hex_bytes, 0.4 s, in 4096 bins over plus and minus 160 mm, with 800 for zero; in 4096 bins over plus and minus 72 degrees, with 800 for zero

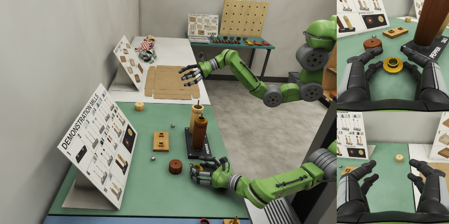R 102 465 1100, -89 44 -9, -11 0 99, 71, tips 18 -44 146, 18 43 146, -18 43 147, -18 -43 147. L 147 654 657, -70 23 68, 70 0 72, 42, tips 18 29 147, 18 -29 147, -18 -31 147, -18 33 147. Base. Camera 1480, 2 52 85, 100 -5 0

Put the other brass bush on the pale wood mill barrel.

8008008008008008006EB8008008008008008008008008008008008008858037F3800800800DAD8007867DA8008AA7CD8008C57CE8007667CE800800800
